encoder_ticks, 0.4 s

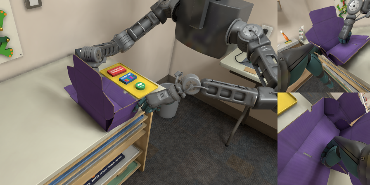R joints 48 18 -35 75 49 -86 -58, 640 -151 835, 19 -31 -93, 14 95 -29, 0, tips 17 39 122, 20 51 121, 4 51 121, -13 56 122. L joints 57 59 -68 118 51 -44 49, 538 121 905, 9 -34 -93, -92 33 -21, 72, tips 15 13 123, 15 -106 123, 6 -43 74, -10 -40 66. Torso joints 281. Base. Camera 1106 613 1577, -57 -55 -61, -73 67 8
2597,2256,1646,2900,2606,1064,1386,0,17,39,122,20,51,121,4,51,121,-13,56,122,2696,2716,1275,3393,2626,1550,2610,72,15,13,123,15,-106,123,6,-43,74,-10,-40,66,281,0,0,2048

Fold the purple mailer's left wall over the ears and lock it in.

2588,2256,1642,2895,2605,1072,1382,0,19,67,108,20,43,118,4,52,121,-13,55,122,2631,2652,1313,3459,2372,1384,2927,71,15,13,123,16,-104,124,6,-43,73,-10,-40,66,280,0,0,2048
